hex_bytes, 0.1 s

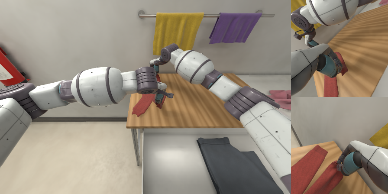R 72 431 746, 1 100 9, -49 -8 87, 0, tips 22 53 150, 27 71 154, 6 66 152. L 78 429 436, 3 100 6, -44 7 -90, 0, tips 21 -59 149, 28 -69 154, 6 -61 151. Base. Head 0 42. Camera 673, 0 67 74, 100 0 0

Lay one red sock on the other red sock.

80380E7AF7AB7CE803FFF8008008008008008008008008007ED8117AB800800800FFF800800800800800800800800800800800800800800
